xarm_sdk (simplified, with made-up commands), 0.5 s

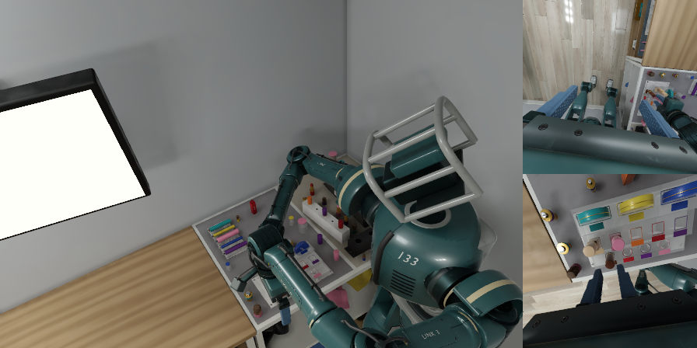R 321 -311 118, 0 1 -100, -99 -14 0, 26. L 415 -38 385, 0 0 -100, 0 -100 0, 110. Base. Camera 560 550 1253, -21 -76 -62, -93 36 -13
right.set_servo_cartesian([321.4, -311.0, 118.2, -179.9, 0.3, -82.1])
right.set_gripper_position(203)
left.set_servo_cartesian([414.8, -38.0, 385.4, 180.0, 0.0, 0.1])
left.set_gripper_position(850)
base.move(0.0, 0.0, 0.0)

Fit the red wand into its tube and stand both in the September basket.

right.set_servo_cartesian([321.0, -311.5, 147.8, -180.0, 0.4, -82.1])
left.set_servo_cartesian([414.9, -38.2, 385.3, 180.0, 0.0, 0.0])
